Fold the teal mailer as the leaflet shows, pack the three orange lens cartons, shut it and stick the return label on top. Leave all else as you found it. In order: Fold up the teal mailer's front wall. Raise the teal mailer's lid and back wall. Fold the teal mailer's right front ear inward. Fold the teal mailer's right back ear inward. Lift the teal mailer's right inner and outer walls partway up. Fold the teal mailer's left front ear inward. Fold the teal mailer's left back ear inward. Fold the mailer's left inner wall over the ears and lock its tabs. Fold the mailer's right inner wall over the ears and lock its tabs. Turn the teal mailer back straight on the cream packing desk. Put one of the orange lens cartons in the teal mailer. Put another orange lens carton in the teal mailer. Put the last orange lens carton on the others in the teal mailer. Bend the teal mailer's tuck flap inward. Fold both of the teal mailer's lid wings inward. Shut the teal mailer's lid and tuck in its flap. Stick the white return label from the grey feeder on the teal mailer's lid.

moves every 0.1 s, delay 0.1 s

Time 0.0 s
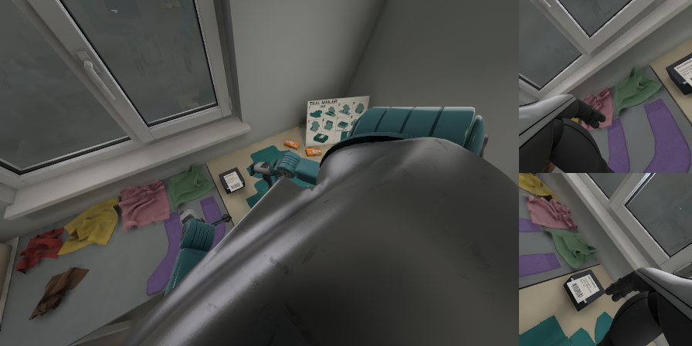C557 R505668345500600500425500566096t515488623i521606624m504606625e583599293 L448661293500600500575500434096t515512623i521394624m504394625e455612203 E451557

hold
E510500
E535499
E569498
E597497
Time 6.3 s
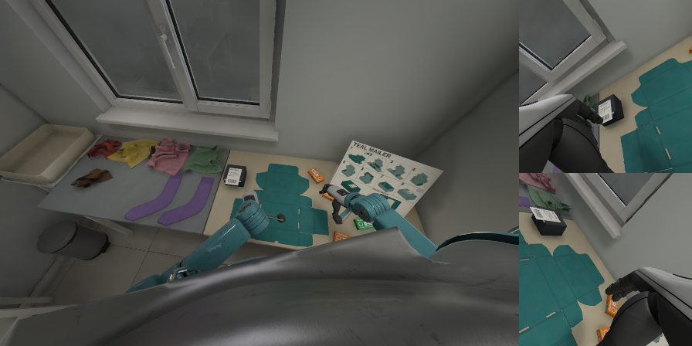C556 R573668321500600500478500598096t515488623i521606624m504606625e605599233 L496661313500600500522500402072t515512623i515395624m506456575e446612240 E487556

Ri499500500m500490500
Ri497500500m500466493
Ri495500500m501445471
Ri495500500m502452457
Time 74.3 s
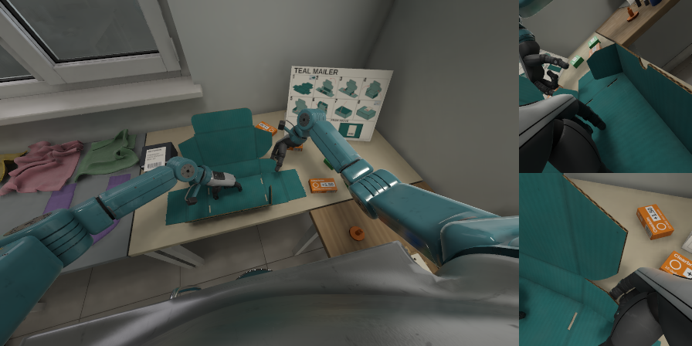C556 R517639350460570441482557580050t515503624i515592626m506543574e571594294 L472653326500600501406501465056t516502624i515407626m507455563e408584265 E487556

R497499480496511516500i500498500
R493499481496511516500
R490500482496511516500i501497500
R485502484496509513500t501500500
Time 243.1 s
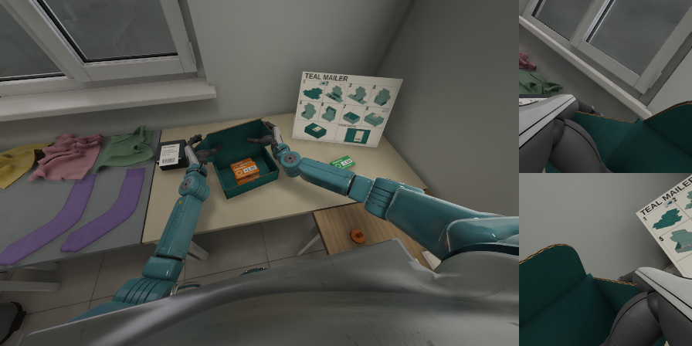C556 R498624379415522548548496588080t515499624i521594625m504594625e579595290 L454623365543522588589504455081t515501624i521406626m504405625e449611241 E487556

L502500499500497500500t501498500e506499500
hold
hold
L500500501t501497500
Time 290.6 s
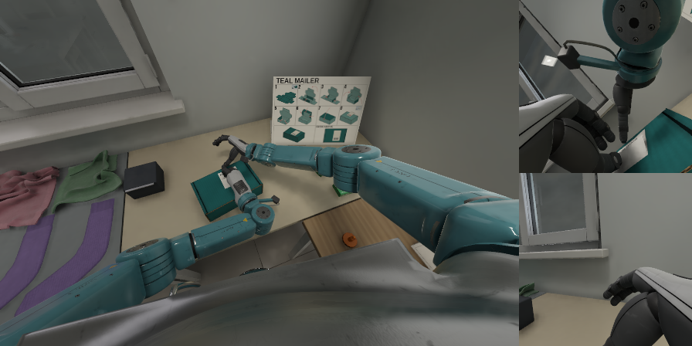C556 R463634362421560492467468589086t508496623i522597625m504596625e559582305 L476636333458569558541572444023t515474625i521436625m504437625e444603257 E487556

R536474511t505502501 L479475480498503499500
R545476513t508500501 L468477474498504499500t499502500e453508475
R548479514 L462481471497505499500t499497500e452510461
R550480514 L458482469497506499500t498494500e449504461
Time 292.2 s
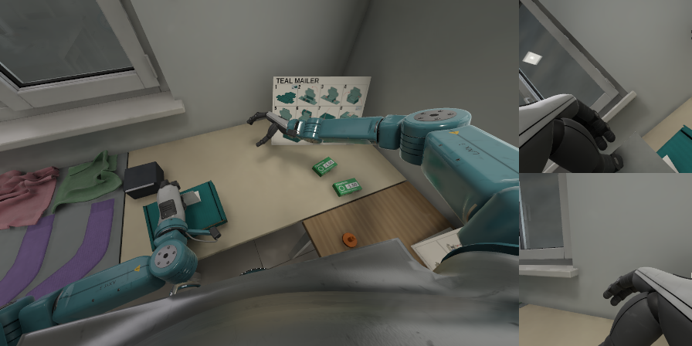C556 R498618372420560493467467589084t515498624i522597625m504596625e587563309 L442618306472576558534565431018t515470624i521436625m504437625e397597231 E487556

Lt500499499
hold
hold
Lt501499499
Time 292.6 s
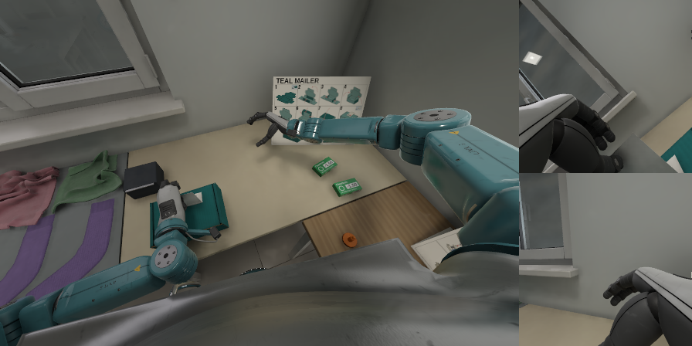C556 R498618372420560493467467589084t515498624i522597625m504596625e587563309 L442618306472576558534565431019t515471624i521436625m504437625e397597231 E487556

hold
hold
Lt500498500
Lt500499501
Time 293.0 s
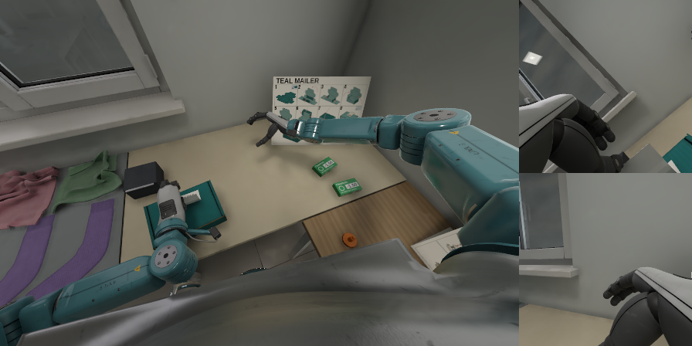C556 R498618372420560493467467589084t515498624i522597625m504596625e587563310 L442618306472576558534565432018t516470623i521436625m504437625e397597231 E487556

hold
hold
R494503490499500501500
R487506479498499502500
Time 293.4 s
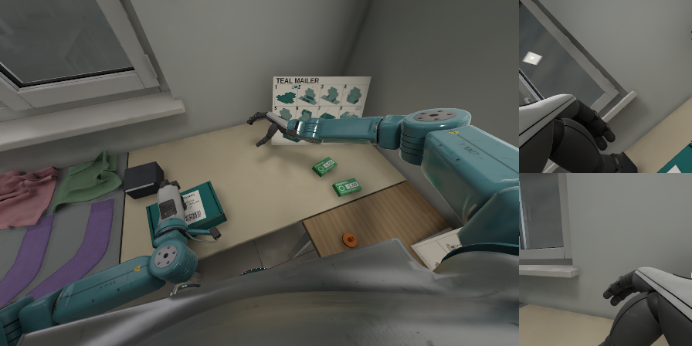C556 R497618371420560492467467589084t515498624i522597625m504596625e587564309 L442618306472576558534565431018t516469624i521436625m504437625e397597231 E487556

R480510467496499502500
R474512459495499503500
R471513454494499503500
R471513453494499503500
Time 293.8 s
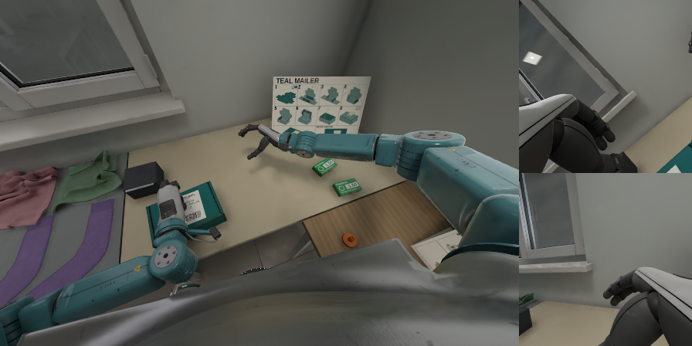C556 R488622357418557488467472590084t515498624i522597625m504596625e589572305 L442618306472576558534565431018t516469624i521436625m504437625e397597231 E487556

R472513454494498503500
R472513454494499504500
R472513454494499504500
R472514455494499503500
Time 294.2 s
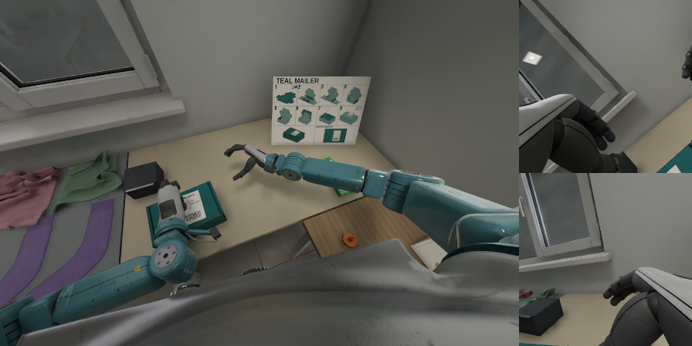C556 R476627337416551482467478592084t515498624i522597625m504596625e587589293 L442618306472576558534564431018t516469624i521436625m504437625e397597231 E487556

R471512460496499503500
R469512466497499502500
R470511473498500501500
R470510479
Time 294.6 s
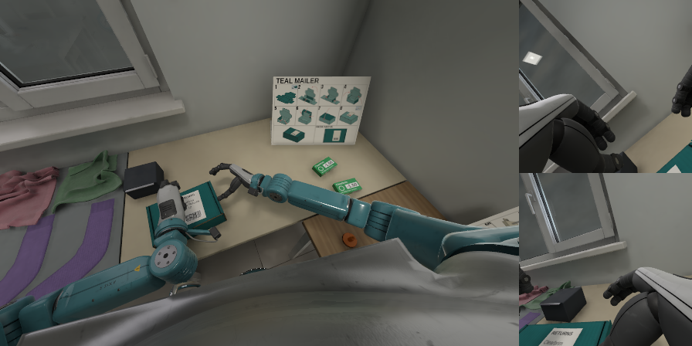C556 R463633320415547478466483593084t515498624i522597625m504596625e576605277 L442618306472576558534565431018t516469624i521436625m504437625e397597231 E487556

R471510482
R472510483
R478511487
R485512491
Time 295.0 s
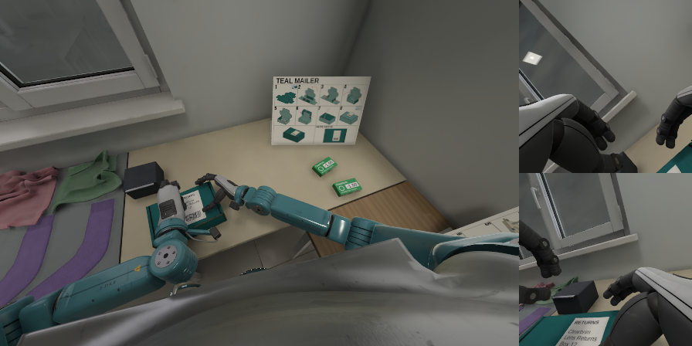C556 R451637314415547478466483593084t515498624i522597625m504596625e565610270 L442618306472576558534565431018t516469624i521436625m504437625e397597231 E487556

R492512495
R496511497
hold
R500503500 L498500499499500500500
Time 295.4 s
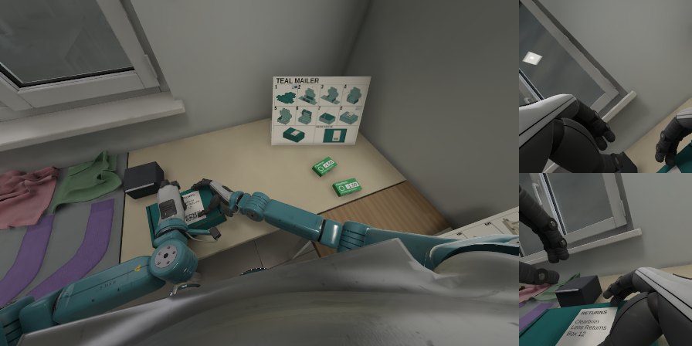C556 R449641312415547478467483593084t517498624i522597625m504596625e562610269 L442618306472576558534565431018t516469624i521436625m504437625e397597231 E487556

L488499497497500499500
Rt497499500 L478498494495499497500
L470498493493499496500e474478489
Rt496499500 L466501495492499496500e471473489
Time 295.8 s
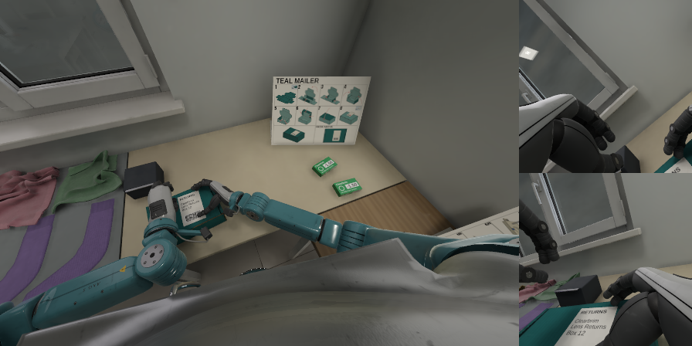C556 R449641312415547478466483593084t517498625i522597625m504596625e562610269 L436618304473580554536560428018t516469624i521436625m504437625e393594228 E487556

L463504498491499496500
Rt495499499 L462506499491499495500
L461504499491499495500
Rt494499499 L459502497492499495500
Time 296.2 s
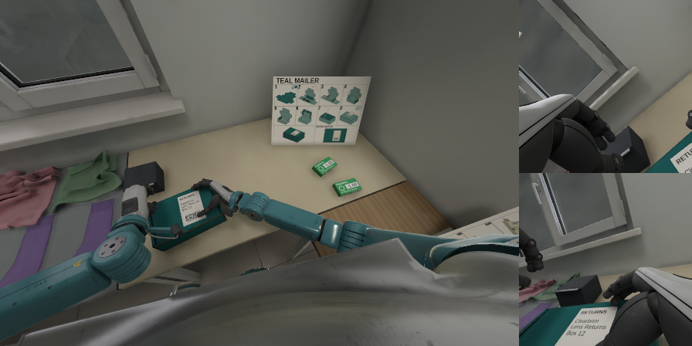C556 R449641312415547478466483593084t517497624i522597625m504596625e562610269 L419620303479589541541546421018t516469624i521436625m504437625e379579221 E487556

L458498494492499496500
L459496492491500496500
L465494491492500496500
Rt494499499 L472493491494499497500
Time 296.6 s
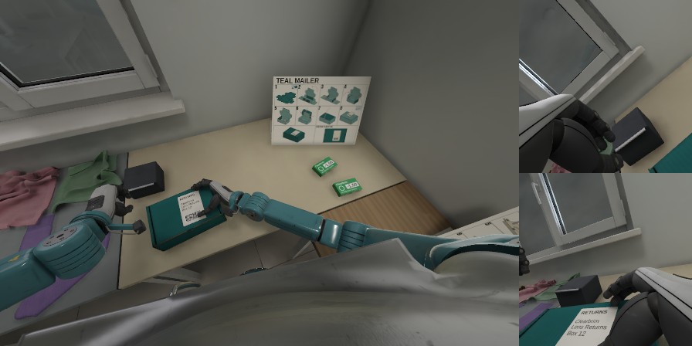C556 R449641312415547478467483593084t517497624i522597625m504596625e562610269 L404619300484594531543535417018t516469624i521436625m504437625e373565215 E487556

L484495494
Rt493499499 L494498498499500499500
Rt493499500
hold
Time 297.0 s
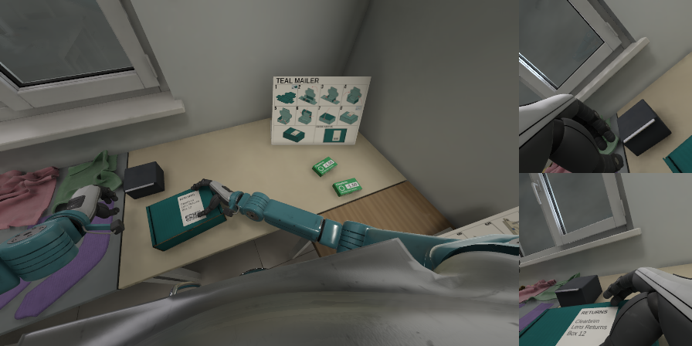C556 R449640312415547478467483593084t516497624i522597625m504596625e562610269 L398617298486595527545531416018t516469624i521436625m504437625e370556211 E487556

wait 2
Rt493499499
L499500500
Rt492499499
hold
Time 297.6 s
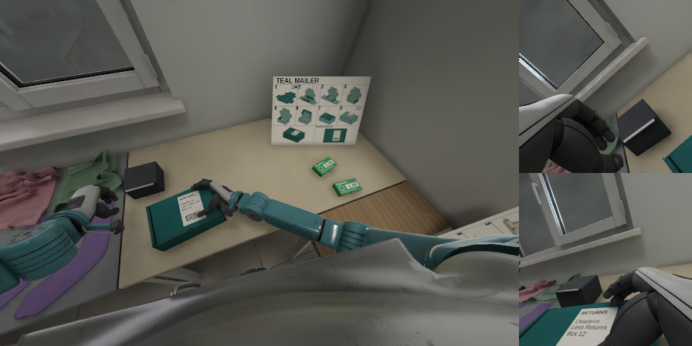C556 R449640312415547478467483593084t516497624i522597625m504596625e562610269 L398617298486595527545531416018t516469624i521436625m504437625e370556211 E487556

hold
R501493501
R504484504
R513477512t496499499
R524475519t504500500
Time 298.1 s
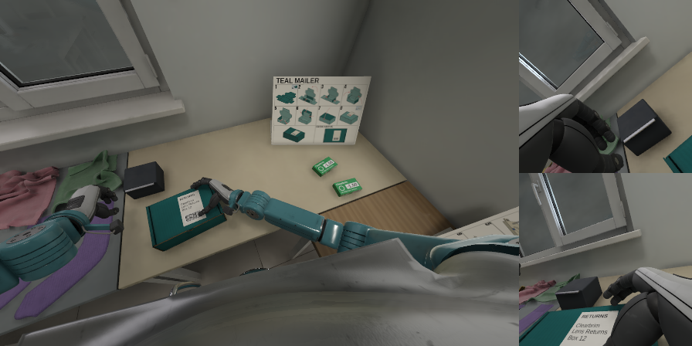C556 R450637313415547478467483593084t509497624i522597625m504596625e563610269 L398617298486595527545531416018t516469624i521436625m504437625e370556211 E487556

R533476524t506501500
R538478526t505501501
R540480527
R538481527e538469530
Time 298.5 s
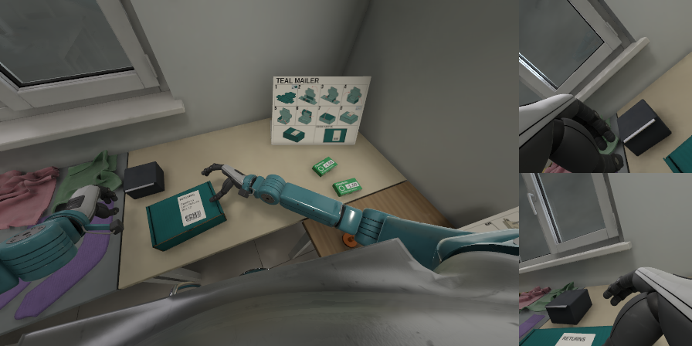C556 R462628322415548478467483593084t514497624i522597625m504596625e575605277 L398617298486595527545531416018t516469624i521436625m504437625e370555211 E487556

R531485522t501500500e530471526
R522489515e521478517
R511495507e510489508 L500500500
Re503496504
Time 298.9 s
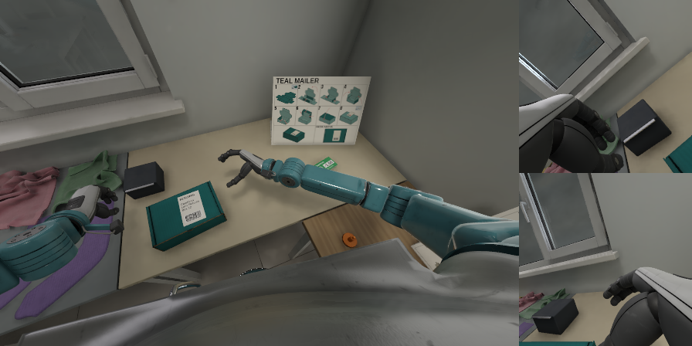C556 R476621331415547478467483593084t515497624i522597625m504596625e589594287 L398617298486595527545531416018t516469624i521436625m504437625e370556211 E487556

hold
hold
R500500500
hold
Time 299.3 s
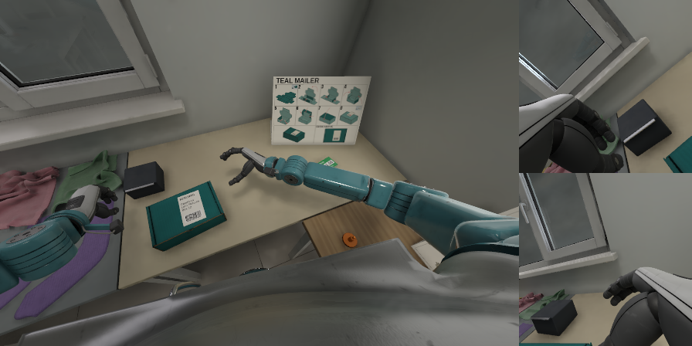C556 R476621331415547478467483593084t515497624i522597625m504596625e589593287 L398617298486595527545531416018t516469624i521436625m504437625e370555211 E487556

hold
hold
hold
hold
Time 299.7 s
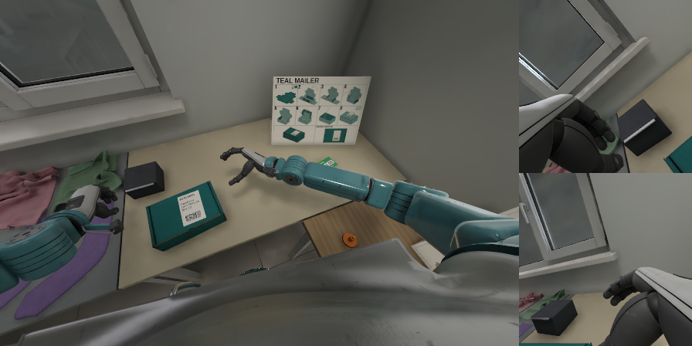C556 R476621332415547478466483593084t515497624i522597625m504596625e589593287 L398617298486595527545531416018t516469624i521436625m504437625e370556211 E487556

hold
hold
hold
hold
